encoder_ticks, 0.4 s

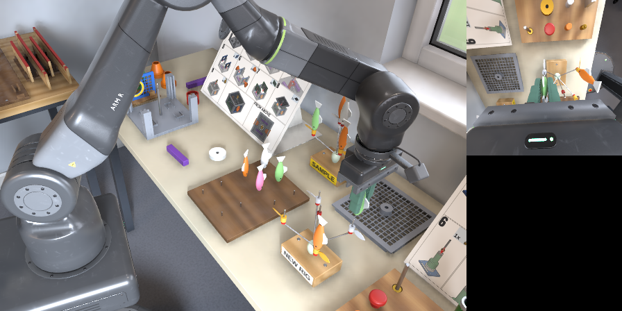R joints 12 44 72 0 64 62, 597 -185 967, 0 0 -100, -96 -26 0, 13. Torso joints 468. Base. Camera 168 -626 1548, 28 72 -64, 93 -36 1
2189,2546,2869,2047,2778,2757,13,468,0,0,2048

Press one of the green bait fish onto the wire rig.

2188,2549,2874,2047,2770,2757,0,468,0,0,2048
